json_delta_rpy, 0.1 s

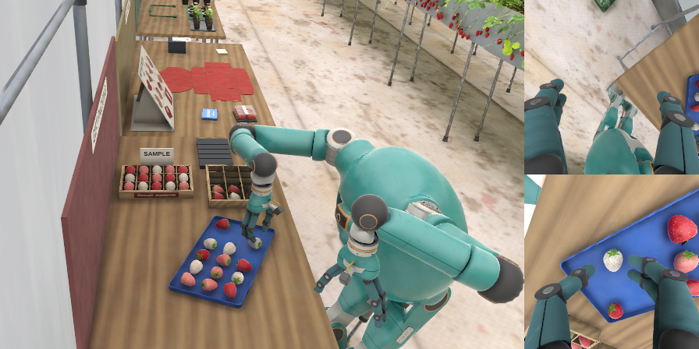R 405 -85 61, -1 -1 -100, 86 51 -1, 46, tips 0 -32 146, 12 31 147, -12 31 147. L 376 412 226, 0 0 -100, 59 -81 0, 126, tips 0 75 145, 12 -74 147, -12 -74 147. Camera 905 1157 1027, -32 -81 -50, -94 32 8

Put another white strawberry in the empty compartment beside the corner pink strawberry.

{"right": {"position": {"x": -0.2, "y": 0.0, "z": -1.3}, "grip": 0.31, "thumb": {"thumb_x": 0.0, "thumb_y": 5.1, "thumb_z": 0.0}, "index": {"index_x": 0.0, "index_y": -5.1, "index_z": 0.1}, "middle": {"middle_x": 0.0, "middle_y": -5.1, "middle_z": 0.1}}}
